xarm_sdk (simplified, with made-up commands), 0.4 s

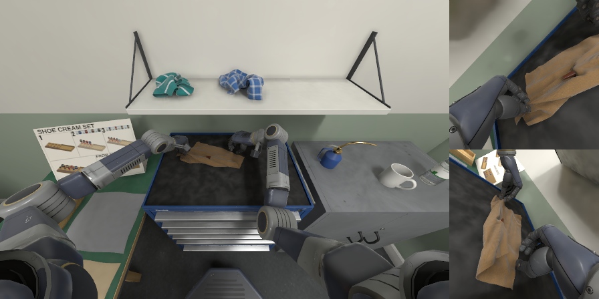R 629 -49 1015, 20 19 -96, 49 83 27, 17, tips 15 32 124, 21 64 125, 4 63 125, -12 63 121, -28 65 109. L 627 200 995, 10 -3 -99, -97 23 -10, 0, tips 15 -42 126, 21 -56 126, 4 -51 128, -12 -47 122, -28 -49 109. Base. Head 0 46. Camera 115 2 1548, 70 0 -72, 0 -100 0
right.set_servo_cartesian([628.9, -49.3, 1015.5, 164.5, 4.2, 148.1])
right.set_gripper_position(148)
right.move_thumb(15.0, 31.8, 124.4)
right.move_index(21.0, 63.5, 125.2)
right.move_middle(4.4, 63.4, 125.2)
right.move_ring(-12.5, 63.3, 121.5)
right.move_little(-27.6, 65.5, 109.4)
left.set_servo_cartesian([626.6, 200.1, 995.3, -174.1, -0.1, -103.7])
left.set_gripper_position(0)
left.move_thumb(14.9, -42.3, 125.8)
left.move_index(21.0, -56.4, 126.5)
left.move_middle(3.6, -51.0, 127.6)
left.move_ring(-12.5, -47.0, 122.1)
left.move_little(-27.8, -49.2, 108.7)
base.move(0.0, 0.0, 0.0)
head.move(0.1, 45.7)

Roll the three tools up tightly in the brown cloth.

right.set_servo_cartesian([627.5, -5.6, 1015.3, 165.2, 8.9, 151.6])
right.set_gripper_position(39)
right.move_thumb(15.0, 37.7, 124.3)
right.move_index(21.0, 56.9, 125.2)
right.move_middle(4.4, 55.3, 125.2)
right.move_ring(-12.5, 55.0, 121.5)
right.move_little(-27.7, 57.1, 109.4)
left.set_servo_cartesian([626.9, 200.0, 995.2, -174.1, -0.1, -103.7])
left.move_thumb(15.9, -55.4, 121.7)
left.move_index(20.8, -49.9, 124.1)
left.move_middle(4.3, -44.3, 124.4)
left.move_ring(-12.5, -46.9, 122.1)
left.move_little(-27.8, -49.5, 108.8)
base.move(0.2, 0.0, 0.0)
